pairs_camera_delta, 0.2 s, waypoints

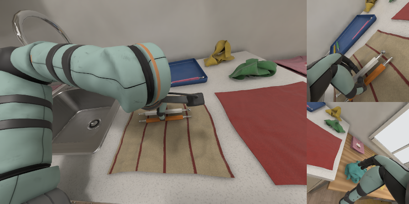R 407 23 -49, 21 75 63, 49 -64 60, 81, tips 13 -10 103, 18 89 104, 3 90 105. L 30 36 315, 21 75 63, -4 65 -76, 4, tips 14 -26 90, 15 -48 91, 5 -37 54. Base. Head 32 20. Camera 1156, -21 -75 -63

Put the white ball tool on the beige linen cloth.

R: position x=+0 y=+0 z=+0 | L: position x=+1 y=+1 z=+2 rotation rx=-0.3 ry=-1.0 rz=-0.8 grip=-4 thumb thumb_x=+0 thumb_y=-4 thumb_z=-2 index index_x=+1 index_y=+3 index_z=-1 | base forward=+0 left=+0 turn_left=+0.0 | head pan=-0.1 tilt=+0.1
